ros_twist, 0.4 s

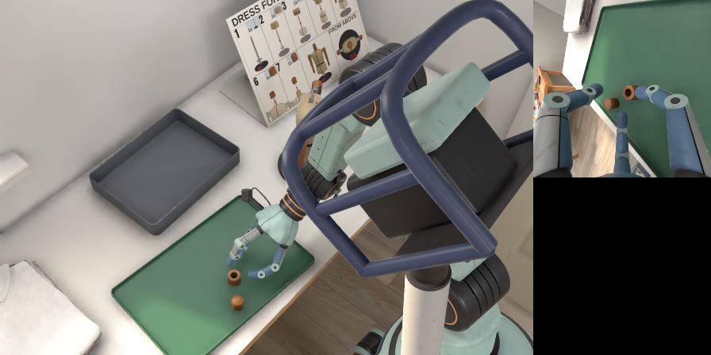R 352 134 61, 19 74 -65, -17 -62 -76, 50, tips 0 -39 146, 26 15 147, -26 15 147. Base. Camera -140 618 1218, 41 -46 -78, -74 -68 1

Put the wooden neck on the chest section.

twist: {linear: {x: 0.014, y: 0.054, z: -0.050}, angular: {x: 0.00, y: 0.00, z: 0.00}}
gripper: {position: 0.050}
thumb: {thumb_x: 0.000, thumb_y: 0.000, thumb_z: 0.000}
index: {index_x: 0.000, index_y: 0.000, index_z: 0.000}
middle: {middle_x: 0.000, middle_y: 0.000, middle_z: 0.000}
cmd_vel: {linear: {x: 0.000, y: 0.000}, angular: {z: 0.000}}
